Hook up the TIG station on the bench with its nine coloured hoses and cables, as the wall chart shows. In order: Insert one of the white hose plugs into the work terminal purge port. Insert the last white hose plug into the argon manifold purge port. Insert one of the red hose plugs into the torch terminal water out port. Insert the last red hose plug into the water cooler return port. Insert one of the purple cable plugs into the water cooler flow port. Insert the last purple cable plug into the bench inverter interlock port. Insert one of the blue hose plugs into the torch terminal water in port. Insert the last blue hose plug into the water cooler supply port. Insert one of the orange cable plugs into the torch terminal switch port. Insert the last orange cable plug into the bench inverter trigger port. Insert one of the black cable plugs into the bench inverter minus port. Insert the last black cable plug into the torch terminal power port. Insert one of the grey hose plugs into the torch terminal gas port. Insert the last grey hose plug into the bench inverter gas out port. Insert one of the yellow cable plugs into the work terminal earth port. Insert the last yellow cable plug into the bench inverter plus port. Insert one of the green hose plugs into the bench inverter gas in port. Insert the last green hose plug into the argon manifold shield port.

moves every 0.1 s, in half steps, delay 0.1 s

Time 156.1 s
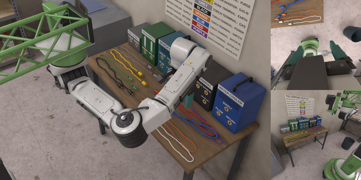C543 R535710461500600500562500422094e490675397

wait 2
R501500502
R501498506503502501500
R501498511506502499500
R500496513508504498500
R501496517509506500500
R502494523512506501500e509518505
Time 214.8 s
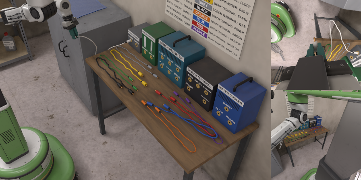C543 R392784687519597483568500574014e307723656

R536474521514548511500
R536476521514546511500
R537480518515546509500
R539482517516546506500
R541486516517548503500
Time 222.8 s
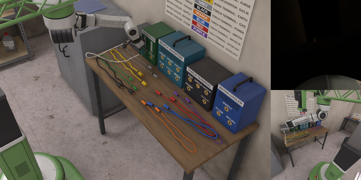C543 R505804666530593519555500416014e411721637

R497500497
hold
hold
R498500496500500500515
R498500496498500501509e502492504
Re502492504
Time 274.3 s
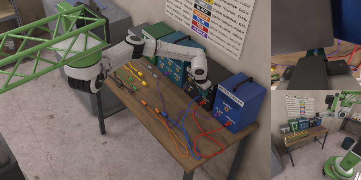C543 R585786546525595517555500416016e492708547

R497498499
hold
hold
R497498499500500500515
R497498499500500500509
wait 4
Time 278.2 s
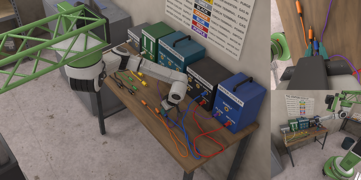C543 R533809535479593529582500557024e473726548

R500526500499502498500
R500514500
hold
R500500500
R499500498500500500476
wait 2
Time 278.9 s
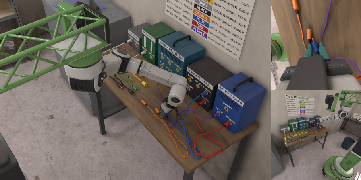C543 R533814535480594529583500556024e473728547

hold
hold
hold
hold
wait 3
R504470498500506500500
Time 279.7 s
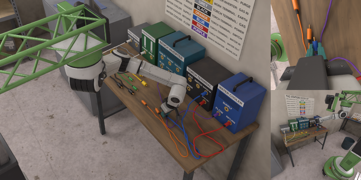C543 R533814535480594529583500556016e473728547

R511440495500514500500
R524418489500530500500e512448521
R534412482500544500500e523438520
R541408479500552500500e525434517
R544412475500552500500e527438512
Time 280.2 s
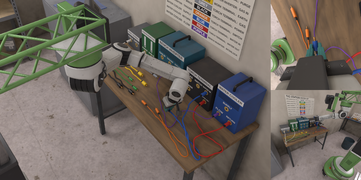C543 R537799533487594533593500538016e475718551

R550424470500552500500e531444505
R557436467500554500500e537452498
R564452462500554500500e544462491
R570466457500554500500e550472484
R581482452498552501500e555484477
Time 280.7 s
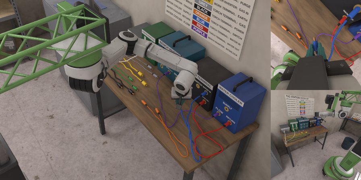C543 R551780525504593536599500489016e484704552

R587492449497552499500e557488471
R588502448499554498500e557496467
R590506452499554498500e551500468
R592516460499554498500e549508464
R591522469499552498500e545512464
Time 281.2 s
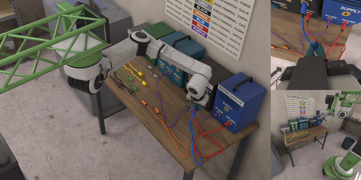C543 R574778512520594529582500443016e500702544

R589528483499546498500e540518464
R585526498499538498500e535520466
R569518512499524498500e527516472
R549510519e518508481
R525504515e508506490
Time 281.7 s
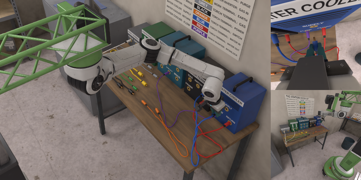C543 R597784509529594520556500417016e510705535

R508502507
R501500502500500500500
hold
hold
hold
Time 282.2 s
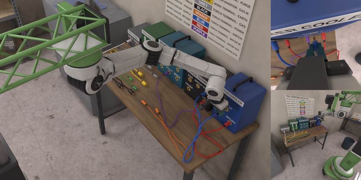C543 R600785511530594519555500416016e511706533

R503500503501500497500
R510500507503502497500
R512500508
R515498509
R514498511
R514498511
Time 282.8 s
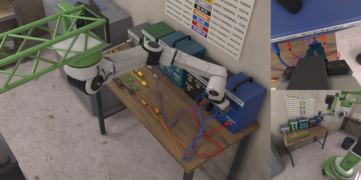C543 R602785512531593520554500416016e512706533

R517498512501498497500
R518498511
R513498509
hold
hold
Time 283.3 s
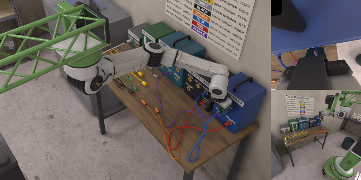C543 R605785514530593520555500416016e513707531

hold
hold
R501498502
R497498499
R495498498
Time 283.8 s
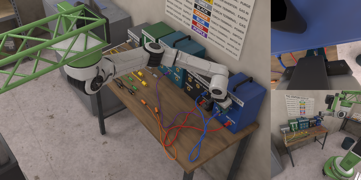C543 R605785514531593520555500416016e513707531

hold
hold
R500498500500500500500
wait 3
R497498499500500500515
R497498499500500500509
hold
hold
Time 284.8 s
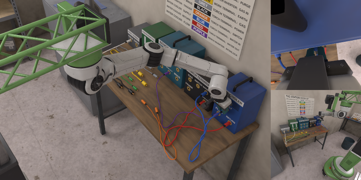C543 R605785514532593520554499416016e513707531

hold
R500500500
R500500500
R486482493
R465460485500496500495
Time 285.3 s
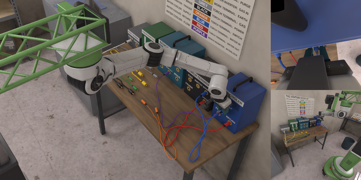C543 R605785514532593520554499416025e513707531

R432458501500482500500
R403472523500466500500e446476554
R383488543499454503500e432480558
R378496550499450503500e428490553
R378500554499448503500e423498549
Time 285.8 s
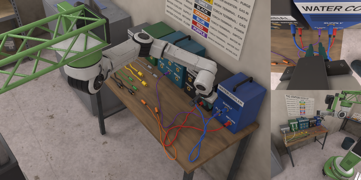C543 R582778519526593527574499433020e501702543

R379500558499448503500e421502543
R381500562498448501500e414498542
R383502565500448500500
R383502567501448502500
R385504566499446503500e409502527
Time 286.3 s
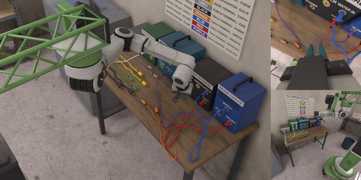C543 R554778533513593535595499469020e479701555

R387516565499446503500
R391530564499446503500
R395550559498446501500e416532504
R403564556500448500500e424536498
R409570551500450500500e428542492
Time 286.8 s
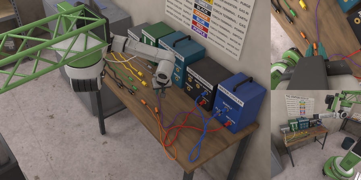C543 R522786551493593535598499522020e455706559

R415568546500452500500e437542487
R431556536498462501500
R451542527498474501500
R474522514500486500500
hold
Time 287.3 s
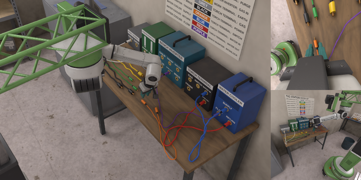C543 R504801561481594530584500553020e440716556

hold
R503526497501498502504
R503550492
R503552492500498500500e516528491
R502538495e510518493
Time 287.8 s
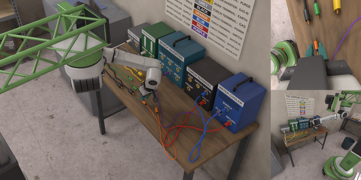C543 R504808560480593530583500555021e440720555

R501532497e508516494
R499528498
R498516501
R500504500
R500498500500500500503
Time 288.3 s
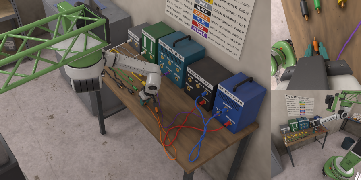C543 R504815560480593530583500556024e442724553

R500498500500500500476
hold
hold
hold
hold
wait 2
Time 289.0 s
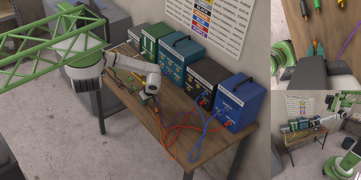C543 R504815560480593530583500556013e442724553

hold
R500470500500506500500
R501438502500514500500
R503416501500528500500e481438522
R504408500500542500500e480426523
R513412500500550500500e483424521
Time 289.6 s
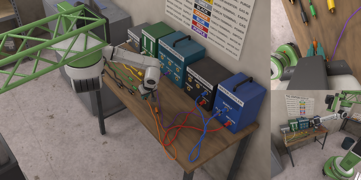C543 R505804560484593532589500546013e439717556

R523424498500552500500
R542440496500554500500
R558456493500554500500
R575474490500552500500e547472507
R587488488500552500500e558478506
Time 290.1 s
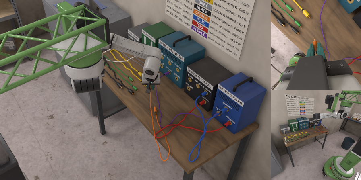C543 R515785559502593536600500495013e439701560

R595496487500554500500
R600498487500554500500
R601498484499552498500
R601500484499552498500e559500495
R598498483499552498500e565494492
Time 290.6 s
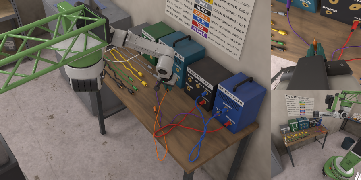C543 R541784556518593531586500448013e455698560

R597498486501552497500
R596502493501546497500
R589504503500538500500
R571504511500524500500
R549504515500512500500
